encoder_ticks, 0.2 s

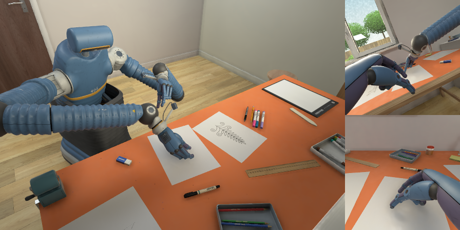R joints -34 138 62 108 52 -57 139, 924 -141 24, 45 50 -74, 74 -67 0, 16, tips 16 18 145, 15 63 142, 6 35 80, -9 31 70. L joints 74 31 -30 136 43 -67 50, 670 1 76, 31 -65 -69, -74 29 -61, 17, tips 16 -17 145, 15 -64 142, 6 -36 80, -9 -32 71. Torso joints 38. Camera 1174 -668 662, -43 66 -61, 83 55 2
1657,3620,2755,3274,2645,1397,3628,16,16,18,145,15,63,142,6,35,80,-9,31,70,2892,2399,1704,3596,2539,1287,2615,17,16,-17,145,15,-64,142,6,-36,80,-9,-32,71,38

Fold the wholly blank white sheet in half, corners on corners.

1648,3620,2751,3277,2630,1399,3639,14,15,20,145,15,63,142,6,34,80,-9,31,71,2841,2391,1698,3614,2477,1339,2602,16,15,-19,145,15,-64,142,6,-35,80,-9,-32,71,38
